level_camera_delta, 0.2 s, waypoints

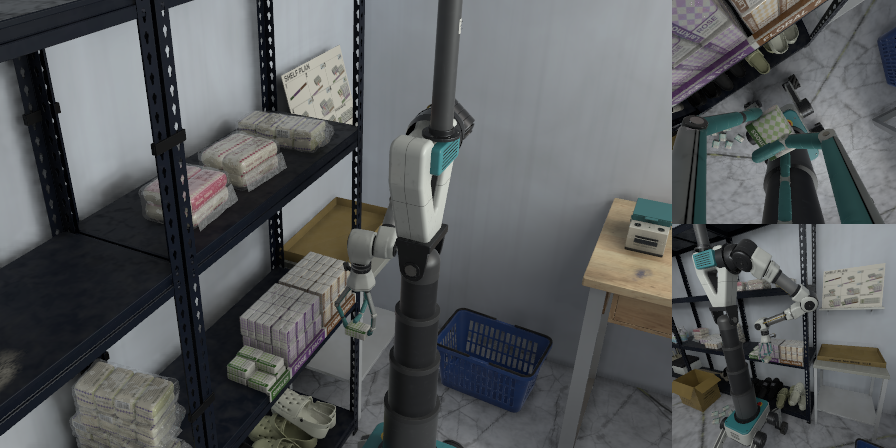R 72 1361 1797, 0 100 0, 100 0 3, 68, tips 0 -41 200, -31 -18 157, -37 24 200. Base. Camera 2117, 0 49 87, 100 0 0

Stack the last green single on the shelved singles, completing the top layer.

R501500502500500500485t500516497i500500500m517477495 B499530500
